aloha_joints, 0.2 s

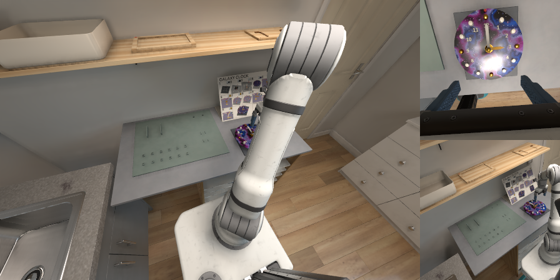R joints 44 21 106 0 52 -39, 416 -346 190, 0 0 -100, -9 -100 0, 110. Torso joints 578. Base. Head -21 50. Camera -4 122 705, 60 -23 -76, -36 -93 0
[0.770, 0.366, 1.858, 0.000, 0.913, -0.684, 1.00, 0.578, 0.000, 0.000, 0.000, -0.372, 0.869]

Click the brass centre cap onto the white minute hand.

done
